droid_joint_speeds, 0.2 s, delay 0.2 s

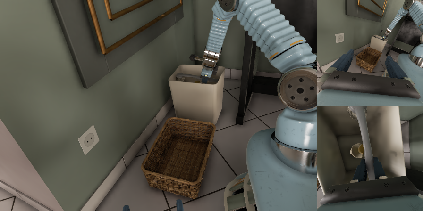R joints 42 33 -28 104 -134 3 -92, 296 -728 248, 12 -50 -86, -30 -84 45, 24. L joints 19 32 -2 124 67 71 25, 437 105 425, 11 -99 -13, -99 -12 6, 94. Torso joints 63. Camera 347 328 837, 17 -80 -57, -99 -11 -13

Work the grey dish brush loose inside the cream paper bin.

[0.18, 0.16, -0.19, -0.51, -0.06, -1.15, 0.30, 1.00, 0.00, 0.00, 0.00, 0.00, 0.00, 0.00, 0.00, 0.00, 0.000]
